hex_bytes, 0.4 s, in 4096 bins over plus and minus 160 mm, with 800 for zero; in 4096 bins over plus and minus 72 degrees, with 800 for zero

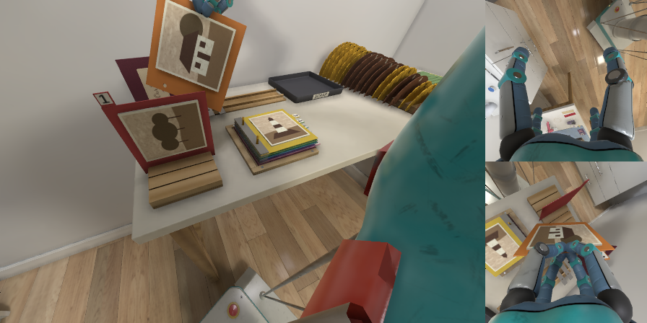R -63 18 370, -43 81 -39, -63 4 78, 1, tips 0 -8 123, 7 0 122, 0 6 123, -7 0 123. L -519 -99 -222, 0 100 -1, 71 1 71, 126, tips 0 73 123, 73 0 123, 0 -73 123, -73 0 123. Base. Head -45 46. Camera 248, 0 72 70, 100 0 0

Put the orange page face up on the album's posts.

5196FF6EB80E9BE9ABFFF8008008008008008008008008008008008007FC8017FE800800800000800800800800800800800800800800800800800800800800800
